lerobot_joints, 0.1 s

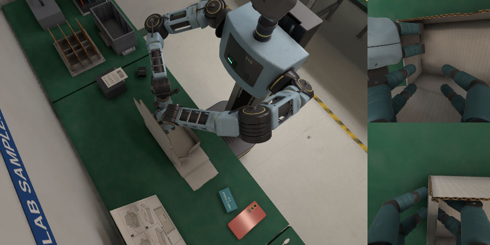R joints 64 40 -82 108 69 -88 -27, 422 -121 33, 0 0 -100, -7 100 0, 5, tips 19 -7 128, 19 14 129, -19 13 128, -19 -8 128. L joints 116 10 -133 91 -44 36 141, 478 -41 113, 4 -38 -92, 1 92 -38, 40, tips 19 28 131, 19 -28 131, -19 -29 131, -19 28 131. Torso joints 682. Base. Camera 663 366 1102, -24 -32 -91, -83 56 2
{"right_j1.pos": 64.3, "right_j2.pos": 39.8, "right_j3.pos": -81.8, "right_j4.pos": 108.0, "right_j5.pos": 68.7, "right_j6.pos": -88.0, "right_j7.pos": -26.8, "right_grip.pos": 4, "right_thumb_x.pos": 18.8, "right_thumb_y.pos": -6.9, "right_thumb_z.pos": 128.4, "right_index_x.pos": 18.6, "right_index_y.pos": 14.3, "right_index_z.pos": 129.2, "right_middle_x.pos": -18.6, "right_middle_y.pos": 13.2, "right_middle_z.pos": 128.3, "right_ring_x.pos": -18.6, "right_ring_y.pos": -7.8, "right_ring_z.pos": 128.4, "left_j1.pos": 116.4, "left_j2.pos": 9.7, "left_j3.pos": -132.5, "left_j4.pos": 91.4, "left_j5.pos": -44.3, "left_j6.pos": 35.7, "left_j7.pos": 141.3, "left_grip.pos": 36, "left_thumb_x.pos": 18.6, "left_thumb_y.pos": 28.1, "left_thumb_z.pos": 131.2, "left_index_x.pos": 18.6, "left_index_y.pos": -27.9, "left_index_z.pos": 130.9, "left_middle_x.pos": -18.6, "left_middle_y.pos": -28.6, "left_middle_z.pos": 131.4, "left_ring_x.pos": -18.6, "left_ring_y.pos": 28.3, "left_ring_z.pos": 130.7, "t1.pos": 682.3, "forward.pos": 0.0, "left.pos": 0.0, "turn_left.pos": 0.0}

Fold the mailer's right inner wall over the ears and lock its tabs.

{"right_j1.pos": 64.2, "right_j2.pos": 39.7, "right_j3.pos": -81.9, "right_j4.pos": 107.8, "right_j5.pos": 68.7, "right_j6.pos": -87.8, "right_j7.pos": -27.1, "right_grip.pos": 0, "right_thumb_x.pos": 18.8, "right_thumb_y.pos": -3.2, "right_thumb_z.pos": 126.8, "right_index_x.pos": 18.6, "right_index_y.pos": 5.0, "right_index_z.pos": 126.2, "right_middle_x.pos": -18.6, "right_middle_y.pos": 8.1, "right_middle_z.pos": 126.5, "right_ring_x.pos": -18.6, "right_ring_y.pos": 1.8, "right_ring_z.pos": 124.4, "left_j1.pos": 108.8, "left_j2.pos": 4.6, "left_j3.pos": -130.3, "left_j4.pos": 81.9, "left_j5.pos": -44.0, "left_j6.pos": 33.0, "left_j7.pos": 138.9, "left_grip.pos": 36, "left_thumb_x.pos": 18.6, "left_thumb_y.pos": 29.0, "left_thumb_z.pos": 130.9, "left_index_x.pos": 18.6, "left_index_y.pos": -28.2, "left_index_z.pos": 130.9, "left_middle_x.pos": -18.6, "left_middle_y.pos": -28.6, "left_middle_z.pos": 131.5, "left_ring_x.pos": -18.6, "left_ring_y.pos": 28.5, "left_ring_z.pos": 130.7, "t1.pos": 682.2, "forward.pos": 0.2, "left.pos": 0.0, "turn_left.pos": 0.0}
